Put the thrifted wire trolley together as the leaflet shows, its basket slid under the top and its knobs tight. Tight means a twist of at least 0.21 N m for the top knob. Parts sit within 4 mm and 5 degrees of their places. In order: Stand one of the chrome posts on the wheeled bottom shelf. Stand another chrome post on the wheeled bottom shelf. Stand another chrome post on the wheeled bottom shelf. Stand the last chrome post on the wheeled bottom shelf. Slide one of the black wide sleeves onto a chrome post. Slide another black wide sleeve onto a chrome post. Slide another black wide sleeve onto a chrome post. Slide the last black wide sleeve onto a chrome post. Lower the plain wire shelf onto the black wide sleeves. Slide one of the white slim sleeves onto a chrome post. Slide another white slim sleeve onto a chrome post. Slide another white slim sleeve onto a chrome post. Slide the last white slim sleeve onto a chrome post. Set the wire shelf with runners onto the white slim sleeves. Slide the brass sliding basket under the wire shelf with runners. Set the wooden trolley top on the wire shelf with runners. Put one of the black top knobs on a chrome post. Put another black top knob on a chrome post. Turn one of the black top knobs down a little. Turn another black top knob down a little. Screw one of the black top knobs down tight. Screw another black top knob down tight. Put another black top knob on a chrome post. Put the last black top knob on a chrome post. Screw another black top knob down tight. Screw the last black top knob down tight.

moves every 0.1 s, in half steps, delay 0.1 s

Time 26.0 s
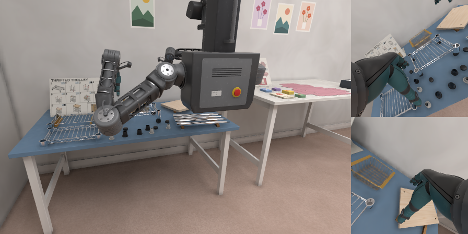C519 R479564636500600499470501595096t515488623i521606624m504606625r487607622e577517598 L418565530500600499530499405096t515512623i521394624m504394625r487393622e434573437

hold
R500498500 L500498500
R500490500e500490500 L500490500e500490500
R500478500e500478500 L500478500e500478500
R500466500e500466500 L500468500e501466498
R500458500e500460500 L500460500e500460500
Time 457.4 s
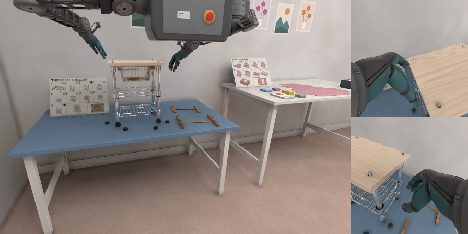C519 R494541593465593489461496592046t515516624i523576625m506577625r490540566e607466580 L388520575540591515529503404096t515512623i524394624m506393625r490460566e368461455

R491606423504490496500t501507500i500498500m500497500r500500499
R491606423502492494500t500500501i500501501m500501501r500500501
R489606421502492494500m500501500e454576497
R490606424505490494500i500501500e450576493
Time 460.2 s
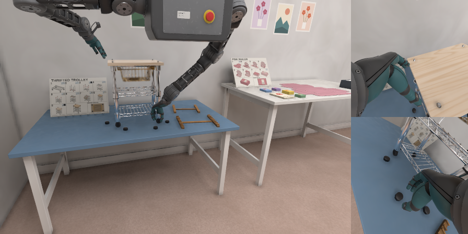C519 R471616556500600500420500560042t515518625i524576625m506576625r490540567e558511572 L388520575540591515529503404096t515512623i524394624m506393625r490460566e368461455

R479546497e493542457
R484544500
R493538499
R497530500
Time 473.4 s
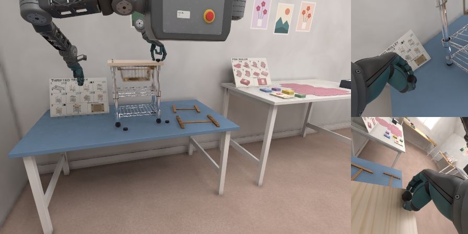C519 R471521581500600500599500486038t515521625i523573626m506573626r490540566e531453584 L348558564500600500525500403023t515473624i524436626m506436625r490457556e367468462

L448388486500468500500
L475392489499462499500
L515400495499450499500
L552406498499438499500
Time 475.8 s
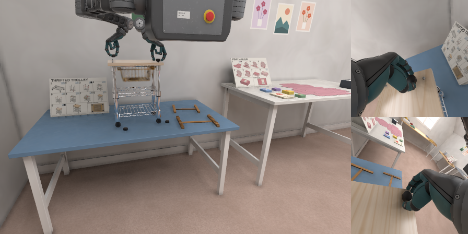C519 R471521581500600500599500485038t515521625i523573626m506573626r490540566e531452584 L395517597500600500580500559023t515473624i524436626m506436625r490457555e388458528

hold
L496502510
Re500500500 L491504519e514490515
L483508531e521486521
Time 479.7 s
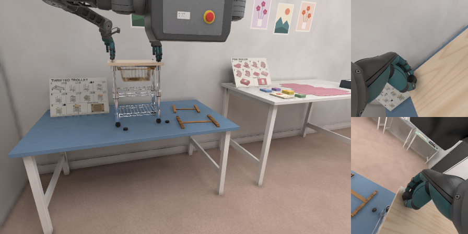C519 R471522581501600500519500402022t513527624i524564626m507563625r490540561e547458590 L391522604500600499509499400023t516473625i524436625m506436625r490457555e370450496

R503502500501606501500 L497492503501522499500
R503502500501618501500t505518495i498491497r500501497e607478506 L497490503501504499500
R501502499501620501500 L497490503
R501500499500610503500e586456493 L497490503
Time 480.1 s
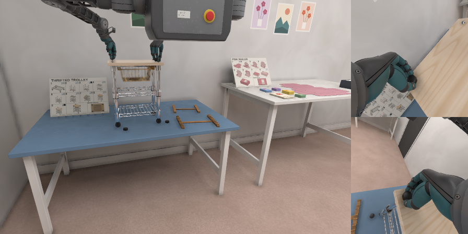C519 R471522581501600501448501415022t514527624i524565625m506563625r490541558e564456592 L391522604500600500493500400023t516473625i524436625m506436625r490457555e370451495

R501500499500598503500m500493497r500501498
R500500500501586501500e536430486 L497490503
R501500499501568501500
R500500497501548501500e499434486
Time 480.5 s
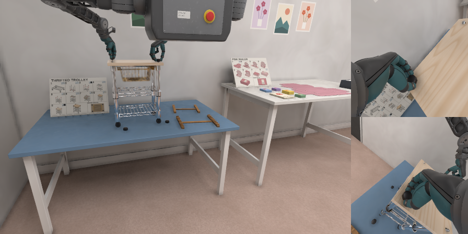C519 R471522581501600500406501465022t515527624i524565625m506563625r490542556e577446590 L391522604500600500493500400023t516473625i524436625m506435625r490457555e370451495

R501500499501526501500
R500500500 Lt500482495i498511497m500508498
Lt500496498i500502500m500503499r500500501
Lt499504501i501497502m500499501r500501502
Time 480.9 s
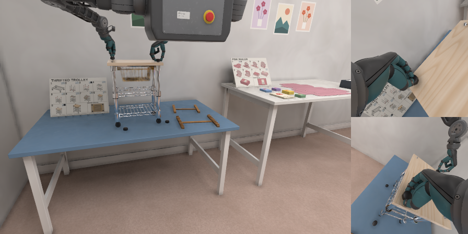C519 R471522581500600500402500480022t515527624i524565625m506563625r490542556e577437588 L391520605500600501493501400001t516460621i522445623m506443623r490457555e370451494

Lr500501504
R500500500500498500500t502509498i499495499m500497499r500501500 L500508497499490499500t500502501i501497502m500500501
R501500499500496500500t499500500i500499500m500500501r500500501 L501508496497474500500t500497500i500499501m500502500
R501500499500494500500t500498500i500502500m500502500r500499500 L501510496497466500500t500495499i500500501
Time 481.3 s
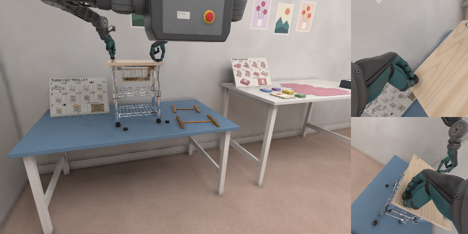C519 R471522581500600500402500479023t516527624i524565626m506563625r490542556e577437588 L391520605500600501497501400005t516464622i523446623m506442624r490458559e370451494

Rt500496500i500504500m500504500r500499500 L501510496497478500500t500494499i500501500m500503499
Rt500493499i500507499m500509499r500499502 Lt501494498i500501500m500503499r500500499
Rt500495500i500506500m500510500r500499505 Lt500499500i501498501m500501500
Rt500498500m500506500r500500507 Lt500501501m500499501r500501500
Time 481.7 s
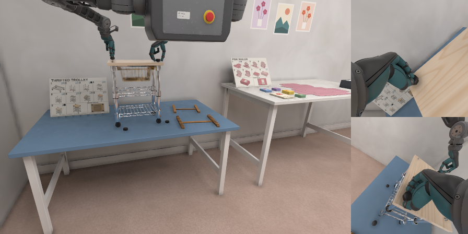C519 R471522581500600500403500477034t515521624i524571625m506570625r490541557e578439589 L391520605500600500510500401000t516460622i523447623m506446623r490458559e370450495

Ri500501500m500501500r500499506 L500500500500500500500r500500501
Rt500501500r500500505 Lr500500502
Lt500498499i500500501m500502500
Rr500500502 L501504499t500497499i500502500m500503500
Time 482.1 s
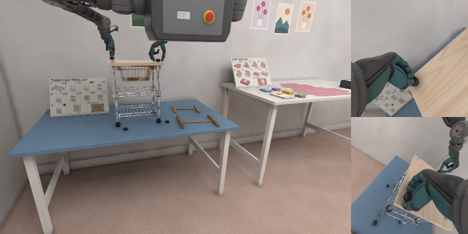C519 R471522581500600500403500477037t515521624i524573625m506573625r490540565e578439589 L391519605500600500510500401001t515461623i523445624m506444624r490458560e370450495

Lt500496498i499503499r500500499
Lt500497499m500502499
Rt500498500i500502500m500502500 Lt500500501i500501500m500501500
R499500501500502500500 L501502499t500501501r500500501
L503504497499498499500
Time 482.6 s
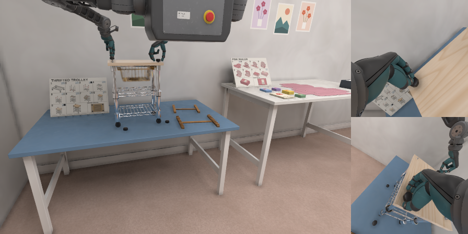C519 R471522581500600500403500477039t515520624i524574625m506574625r490540566e578439589 L391520605500600500510500401000t515458622i523447624m506447624r490458560e370450495

R500500503500500500500 Lt500499500i500502500m500501500
L501506499500498500500t500498499i499503499m500502499
Lt501496499m500503499r500500499
Lt500499500i500502499m500501500
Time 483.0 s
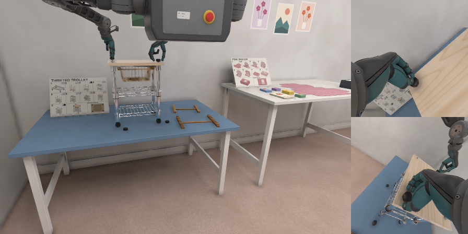C519 R471522582500600500403500477041t515519624i524575625m506575625r490540566e578439589 L391520605500600500511500401000t515458622i523447625m506448624r490458561e370450495

L500500500
Lr500500501
hold
Lt501497499i499503499m500502499
Lt501496499r500500499
Rt500498500i500501500m500502500 Lt501495499i499503499m500503499
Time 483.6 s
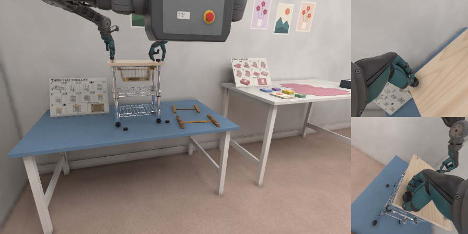C519 R471522581500600500403500477041t515519624i524575625m506575625r490540566e578439589 L391520605500600500511500401000t515457622i523448624m506448624r490458560e370450495

L501502499500502500500t500499500i499502500m500501500
L500506497t500503502i500498501m500500501r500501505
R501502499500490500500 L500506497500478500500t500500502m500501501r500501506
R501502499500478500500 L500508497499442499500
R501502499499464499500 L503508497499416499500t500500499i500503499m500502499
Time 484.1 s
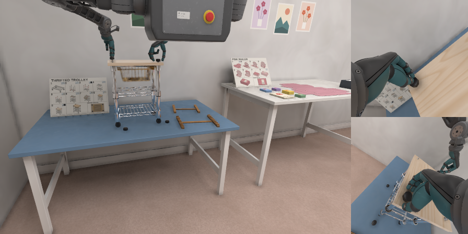C519 R471522581500600501404500473044t515517624i524576625m506577625r490540566e578439589 L391519605500600501520500402000t515457624i523446626m506448625r490459565e370450495

R500500500499438499500e494592513 L503510497499404499500t501492497i499508498m499506498r500500499
R501500501499412499500e471610515 L503510497499396499500t502486494i498510497m499509496r500500497
R503502500499392499500 L503510497497388500500t502485494i498509497
R501498501500382500500e410544506 L503510497497382500500r500500497
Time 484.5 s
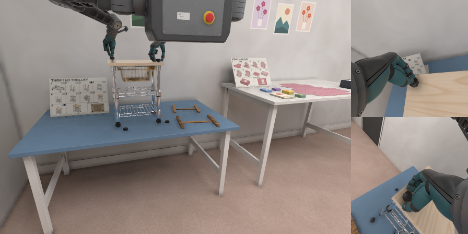C519 R471522581500600500426500433044t515517624i524576625m506577625r490540566e576456591 L391519604501600501576500435000t515457623i523450625m506450625r490459564e373449504

R500500500500378500500 L504510498497380500500t502488495i498506497m499506497r500500497
R499498499499378499500e383506493 L504512496499378499500t502487495i498507497m499507497
R500500497499380499500e384490486 L505512497497378497500t502486494r500500497e566522585
R500500500501380499500e391476481 L504512496497380497500
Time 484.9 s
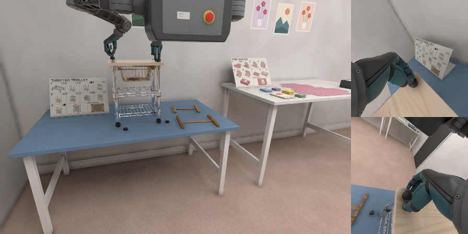C519 R471522581500600500500500400044t515517624i524576625m506577625r490540566e557462591 L390519605500600501599500512000t515456623i524450625m506451624r490459560e383451521

R500500500501380499500 L505512497496412499500r500499497
R500500500501378499500e415482475 L505512497497454500500
R500498497501378499500 Lr500499498
R500500500504380498500e449466479 L503512497500496500500r500499499
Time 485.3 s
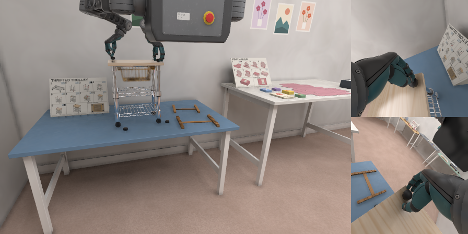C519 R471521581499600498574500432044t515517624i524576625m506577625r490540566e538460587 L391519605500600500581500558000t515456623i524450625m506451625r490458557e393454532

R500502500504406498500e468466485
R503498500501440499500 Lr500499499
R503498500501470499500
hold
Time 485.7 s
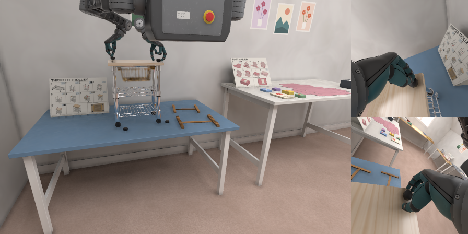C519 R471522581500600499599500483044t515517624i524576625m506577625r490540566e531454584 L391519605500600501581499559000t515456623i524450625m506451624r490457556e393454532

hold
hold
L504506496
L506502490
L510498477e488486489
